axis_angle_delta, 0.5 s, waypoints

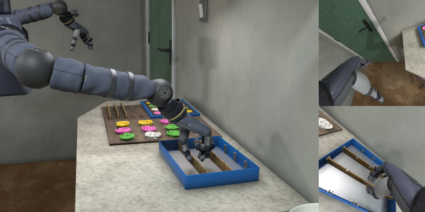R 561 -534 40, 2 0 -100, 100 -9 2, 18, tips 15 30 124, 24 63 126, 6 63 125, -10 41 66, -21 40 59. L 380 479 265, 0 0 -100, -88 -48 0, 96, tips 15 12 123, 21 -106 124, 4 -106 125, -13 -107 122, -28 -104 102. Base. Camera 148 -1454 436, 31 92 -24, 95 -32 0

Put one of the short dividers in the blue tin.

right position: -1.3 7.4 6.2; rotation: -0.02 -0.33 -0.95 0.6; gripper: 1.8; thumb: 0.0 0.0 0.0; index: 0.0 0.0 0.0; middle: 0.0 0.0 0.0; ring: 0.0 0.0 0.0; little: 0.0 -0.1 0.1
left position: 0.0 0.0 0.0
